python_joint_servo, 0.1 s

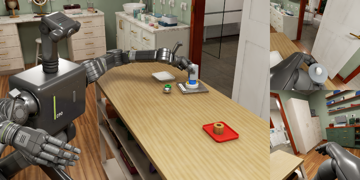R joints 18 52 43 142 -105 83 -111, 390 -303 227, 50 65 -58, 87 -42 28, 96, tips 15 -12 123, 21 106 124, 4 106 125, -13 107 122, -28 104 102. L joints 123 105 -106 105 30 -76 135, 403 718 121, 73 30 -62, 39 -92 0, 52, tips 15 -12 124, 24 -79 126, 6 -79 125, -10 -43 56, -22 -42 51. Torso joints 193. Base. Camera 888 -785 699, -46 79 -41, 87 49 -2
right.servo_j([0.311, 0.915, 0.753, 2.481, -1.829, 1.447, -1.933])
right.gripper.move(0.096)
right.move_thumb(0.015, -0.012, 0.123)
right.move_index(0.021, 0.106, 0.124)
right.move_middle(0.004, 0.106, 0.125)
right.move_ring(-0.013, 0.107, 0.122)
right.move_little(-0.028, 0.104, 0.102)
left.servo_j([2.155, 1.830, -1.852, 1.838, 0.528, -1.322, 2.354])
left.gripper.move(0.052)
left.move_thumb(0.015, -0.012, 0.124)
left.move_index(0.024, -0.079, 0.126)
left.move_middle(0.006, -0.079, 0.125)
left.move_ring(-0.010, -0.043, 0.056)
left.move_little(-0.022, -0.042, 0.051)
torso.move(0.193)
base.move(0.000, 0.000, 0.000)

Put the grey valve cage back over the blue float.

left.servo_j([2.147, 1.834, -1.863, 1.842, 0.520, -1.312, 2.370])
left.gripper.move(0.037)
left.move_thumb(0.015, -0.024, 0.123)
left.move_index(0.023, -0.074, 0.125)
left.move_middle(0.006, -0.073, 0.124)
left.move_ring(-0.010, -0.042, 0.056)
left.move_little(-0.021, -0.042, 0.051)
